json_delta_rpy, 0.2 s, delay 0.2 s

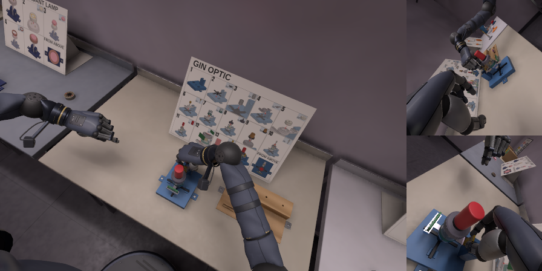R 498 69 979, 1 7 -100, -7 100 7, 2, tips 15 35 124, 15 61 125, 7 44 69, -10 41 61, -22 40 55. L 409 326 1032, 37 -31 -87, -21 89 -41, 28, tips 15 -17 124, 15 -77 125, 6 -43 74, -9 -40 66, -21 -39 60. Camera 216 -89 1647, 53 22 -82, 53 -84 12

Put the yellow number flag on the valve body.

{"right": {"position": {"x": -0.2, "y": -0.3, "z": -0.2}, "grip": 0.08, "thumb": {"thumb_x": -0.1, "thumb_y": -3.6, "thumb_z": 0.1}, "index": {"index_x": 0.0, "index_y": 3.5, "index_z": 0.1}}}
